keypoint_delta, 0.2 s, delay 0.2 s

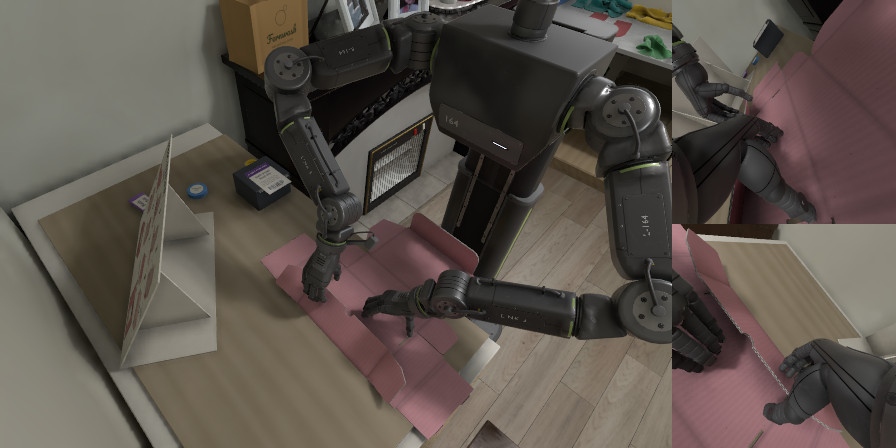R 0 762 513, 15 97 20, -56 25 -79, 44, tips 12 11 104, 18 68 106, 4 68 106, -11 68 102, -23 69 92. L 133 804 454, -12 98 -13, 82 2 -57, 81, tips 13 12 102, 18 -91 104, 3 -91 105, -10 -90 103, -24 -88 86. Base. Camera 824, 1 73 68, 100 -2 0

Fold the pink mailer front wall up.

R460471463499498501506499510t500500500i500490499m500499500r500500499l500500500 L500506499498500503507502496t503493502i499500500m500505501r500500500l500500500 B500500500
